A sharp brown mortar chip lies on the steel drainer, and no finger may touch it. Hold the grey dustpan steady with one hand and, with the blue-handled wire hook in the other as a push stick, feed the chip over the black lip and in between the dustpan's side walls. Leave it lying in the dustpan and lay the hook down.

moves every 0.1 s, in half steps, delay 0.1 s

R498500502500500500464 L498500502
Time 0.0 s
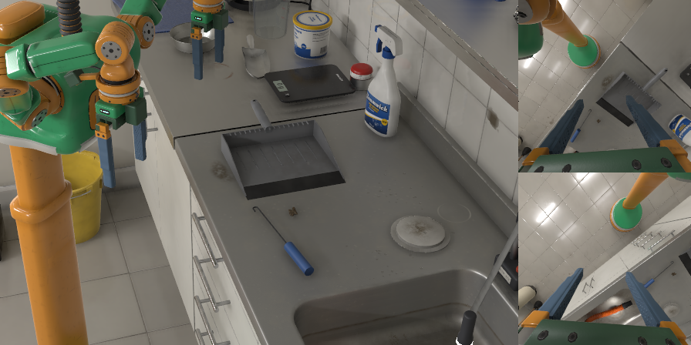C535 R450709548500600499547500588080e403668556 L480728671499600500546501589080e460677717

R501506506502506500500 L500506502500494500500
R508518515508514501500e511512491 L504516503498486502464
R522538531516528504500e523524483 L509536507493472505500
R536558547523544507500e533530480 L517556510491454509500
R544570559529554508500 L524572515488440511500
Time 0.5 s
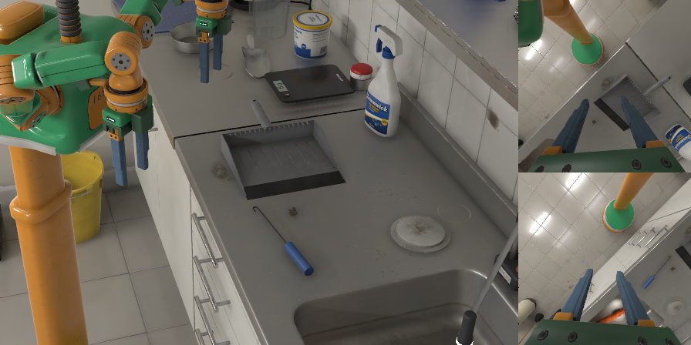C535 R454715552499600507559495580044e406671555 L481733672496600496532505595048e461680719

R548576563531560508500 L528580516488434511500e504570527
R549578565531562506500e529544480 L526584514488430512500e483530518
R551578568533564507500e528554476 L526588516488426512500e474496511
R553580568535566507500 L530588514488422512500
R555582566535566507500 L534584505488422511500
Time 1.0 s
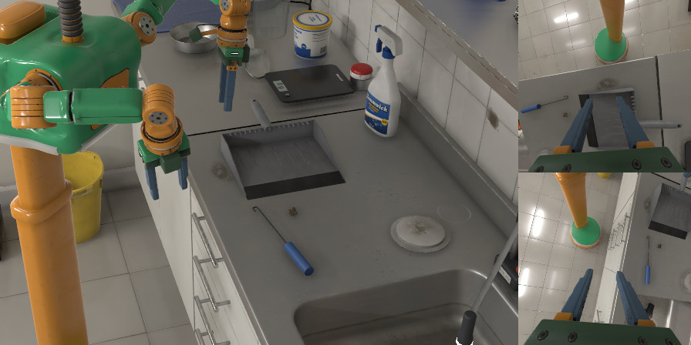C535 R468736569502594535593485535044e415681550 L489756675490598481470515594044e461692724

R560582565535568507500 L538574487488424511500
R563582567537570507500 L540558459488428511500
R562582565535568507500 L540540429489434509500
R557578558533564507500 L542522403489440509500
R548566547527556506500 L542510385489442509500
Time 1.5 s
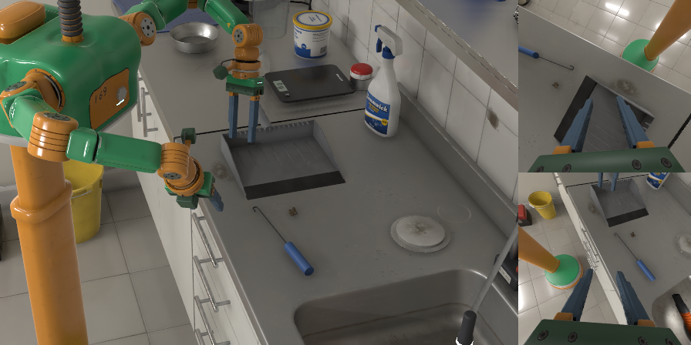C535 R485758586523580555596492472044e421693548 L499772665496594467418516555044e467702723

R534546531520540503500 L545506377489440507500e559614427
R520526519512524502500 L546506375489440507500
R507510507506512499500 L546506375487442506500
L546506375487442508500
R496500499 L546506375487440508500
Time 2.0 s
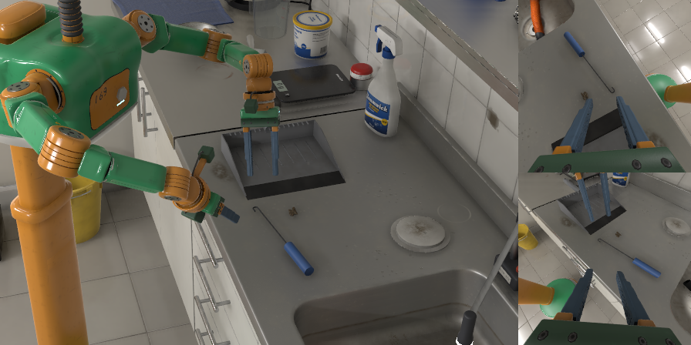C535 R492767592535573558585500448044e425701548 L511774633507591459401510506044e481728704

R496500501500500500500 L543506381489442507500
L539504392489448507500
L532502412489456505500
L522502441492468503500
R498498502 L513500467494482501500
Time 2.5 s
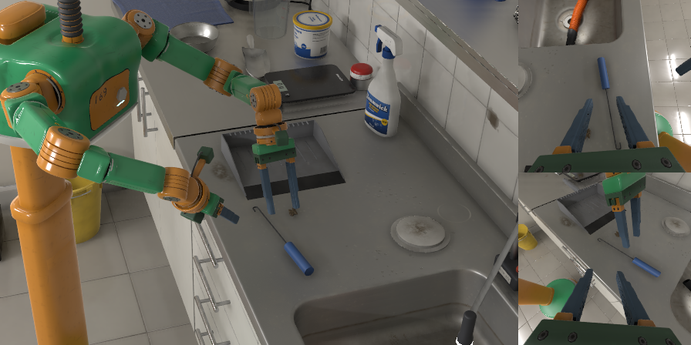C535 R491767592536573558585500448044e425701548 L521776605518589458408501462044e487734677

L506498489496492499500
hold
L500500502
hold
hold
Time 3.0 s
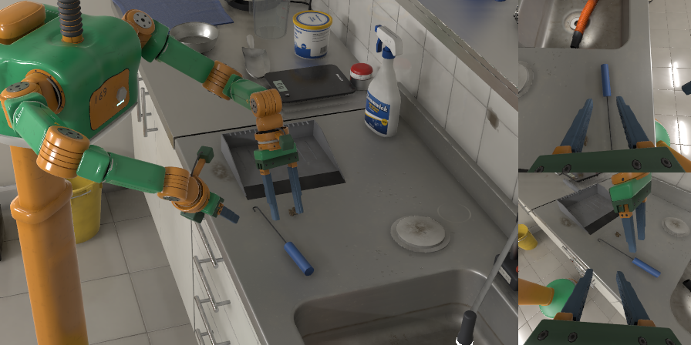C535 R491767592536573558585500448044e425701548 L522776603520588458410500457044e487734672

hold
hold
R495498503 L495498503
hold
hold
hold
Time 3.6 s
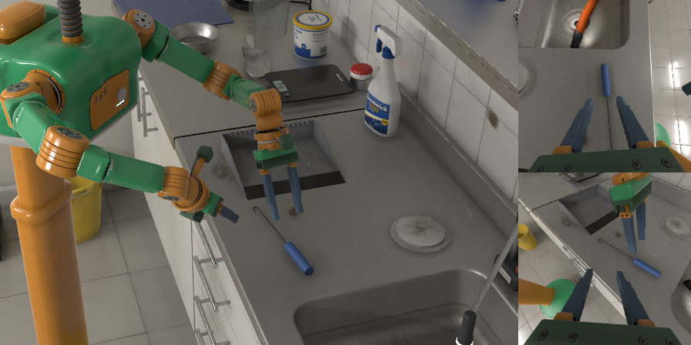C535 R491767593536573558585500448044e424700548 L522776603520588458410500457044e487734673

L501514494
L502530486
L505548478
L506558473
L506556473
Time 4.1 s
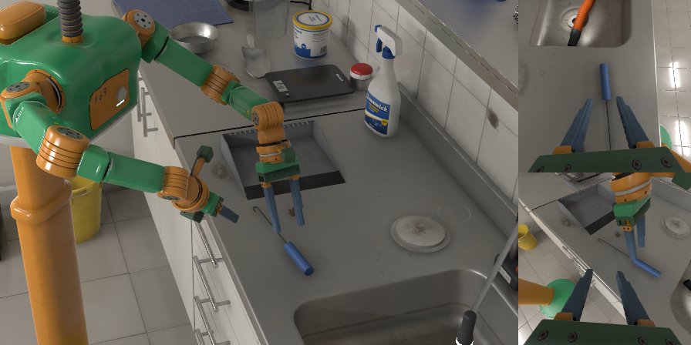C535 R491767593536573558585500448044e425700548 L523784599520589458410500457044e486735670

L505546478
L504534486
L503520492500500498460
L500508498500500498460
L498502502500500500469
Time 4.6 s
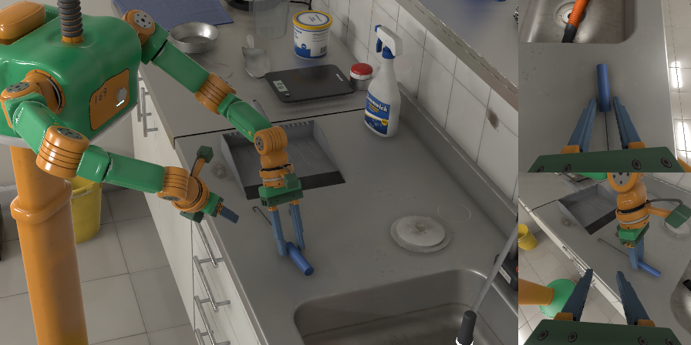C535 R491767592536573558585500448044e424700548 L525794594520589458410500457022e483736662

R498500502
hold
hold
L498492502
L495484503
L489474507498508500500
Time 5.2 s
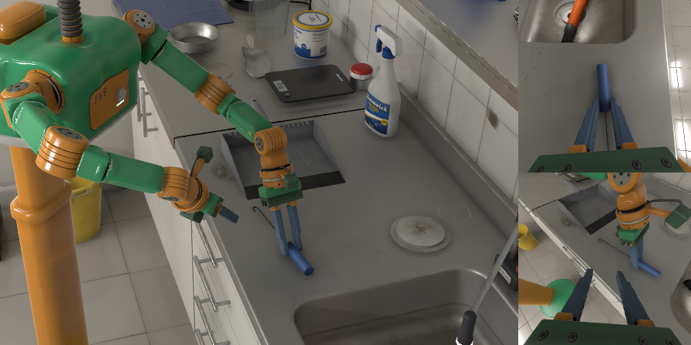C535 R491767592536573558585500448044e424700548 L525793594520589458410500457020e483736661

L480468513498520500500
L468472526498536500500
L459478535498548500500
L452484538498558502500
L448486539500562502500
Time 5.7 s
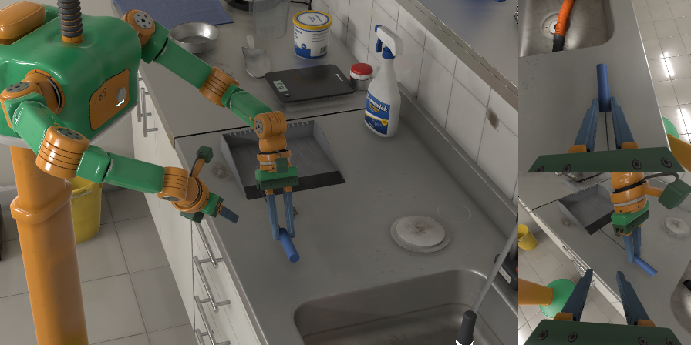C535 R491767592536573558585500448044e424700548 L519787599511588453402500479020e485736670

L446488537500564502500
L447488535498562502500
L449486531498558502500
L454488528498554502500
L467490522500540502500
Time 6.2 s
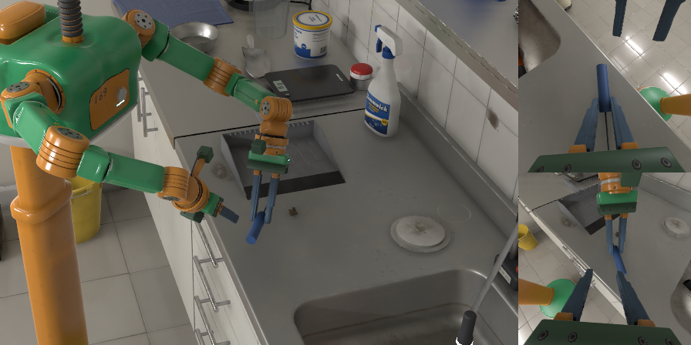C535 R491767593535573558585500448044e424700548 L507783608484587453405500533020e487735678

L478494513500526500500
L487496506500514500500
hold
L496500501
hold
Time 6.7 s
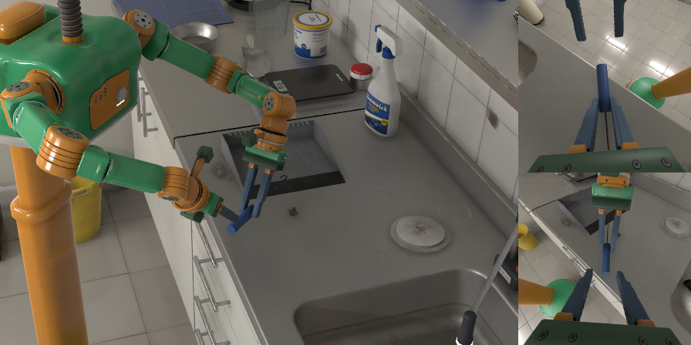C535 R491767593536573558585500448044e424700548 L502782611474587458415500552020e487733678

R497502504
R503510510
R510522517e524512513
R518538529e535522521
R525548538502498500500
R523548538
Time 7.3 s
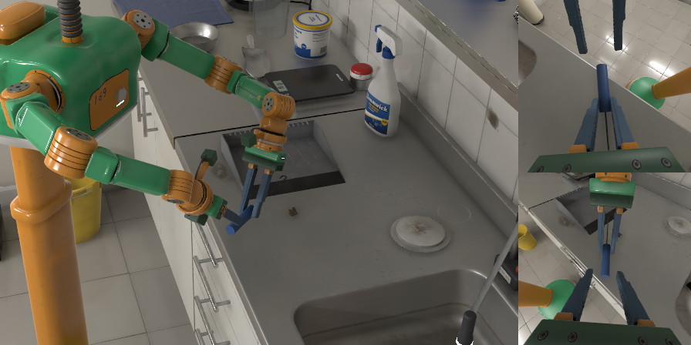C535 R493770595535573558585500448044e429703550 L502782611474587458415500552020e487734678

R518540533500500498500
R511528522
R504516513500500498460
R501506506500500500460
R498500502500502500460
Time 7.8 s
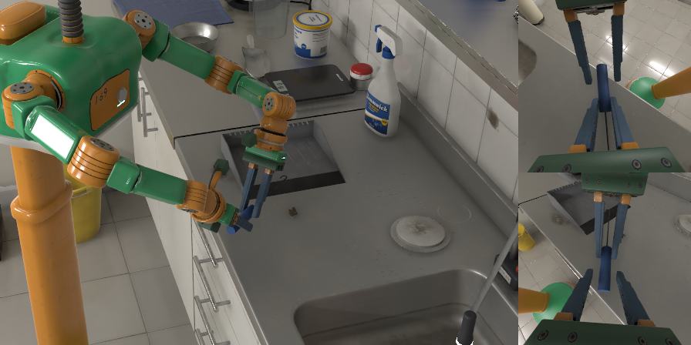C535 R499781603535573559586500449042e435711555 L502782611474587457415500552020e487734679

R498498502500500500479
hold
hold
hold
L498500500500500500524
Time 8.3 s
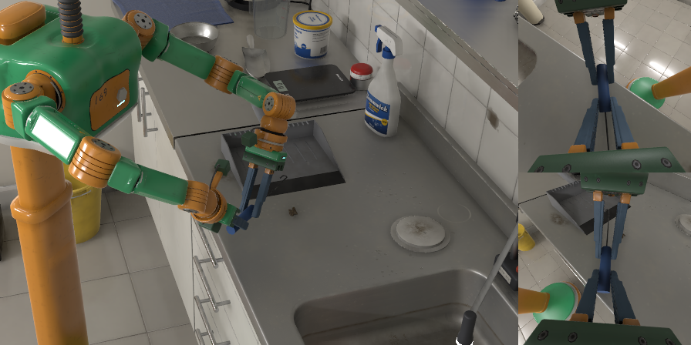C535 R499781604535573559586500449020e435711556 L502782611474587457415500552020e487734679

hold
R496500499
hold
L497492504
L503480510
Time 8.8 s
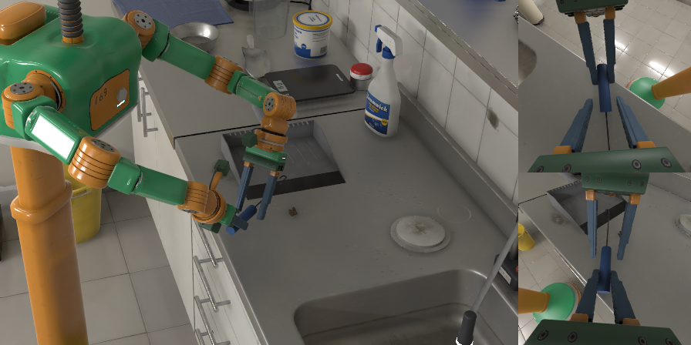C535 R499781603535573559586500449020e435711556 L502782611474587457415500552044e487734678

R498498502 L507462523500498500500
L513448540502496498500
R495500503500504500500 L513450566506492499500
R493500507500508500500 L511464594512482500500e491486563
R490500513500516500500 L506482616516476500500
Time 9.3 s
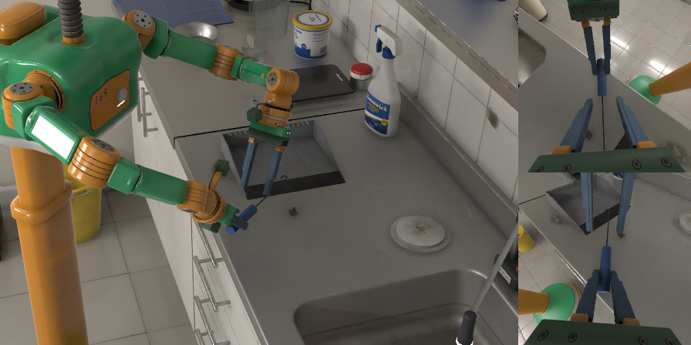C535 R499781604536573559585501448020e435711556 L505772622477588459412499548044e489729685

R483502518502526502500 L502494628518472499500
R479502521503532505500 L500500631520470499500
R478502525505534505500 L499500635522468499500
R478504525505536505500 L499500637522468499500
R479504521503536505500 L499500639522468499500
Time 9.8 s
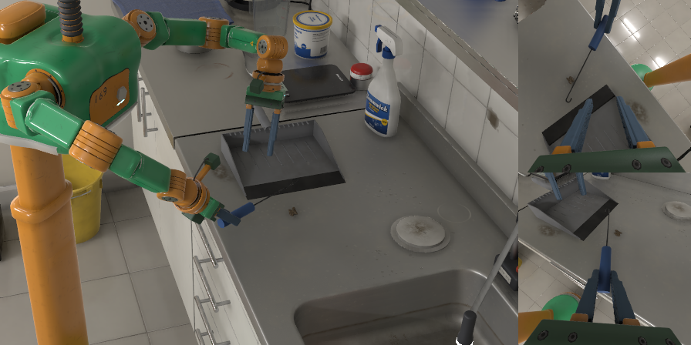C535 R495782609548572550569504427020e436704557 L507770656488594469403495522044e480723709

R479504519503536505500 L499500637524468499500
R479504519503536505500 L499500635525470497500
R477506519503536505500e522500531 L500500633523470497500
R477506519503536505500e518514527 L499498637523468497500
R477506519503536505500e517522523 L499496635523468497500
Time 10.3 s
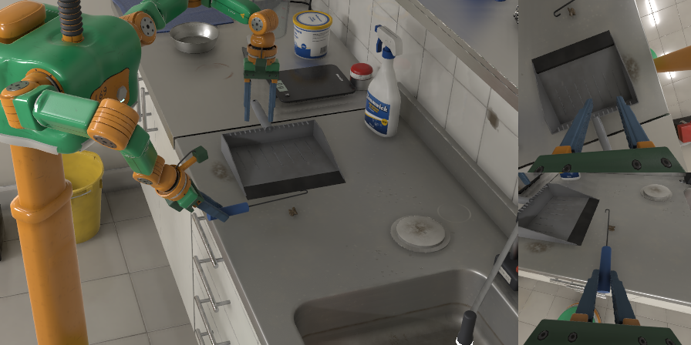C535 R490784615560573534541509409020e443699566 L508770691497599484400496493044e466701723

R477504519504536503500e515530520 L500496631523470497500
R477504519504534503500e513538520 L499498611518474499500
R477506519503532505500e511544522 L497498580514482500500
R480504515501528504500e509538519 L497498548510490499500
R486502510502520502500
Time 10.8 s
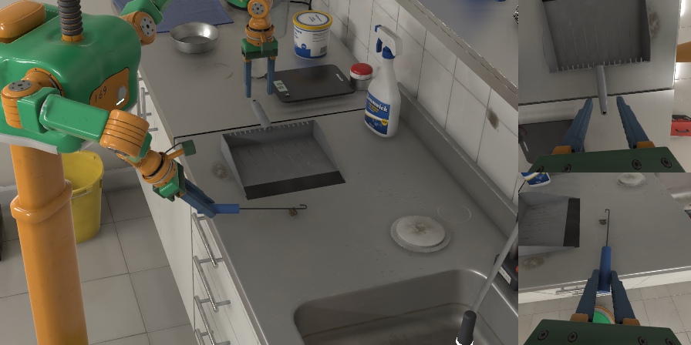C535 R484785621565574516510513401020e447707571 L508770718500600498404499471044e460691724

R491500505502512500500
hold
R496500499
hold
hold
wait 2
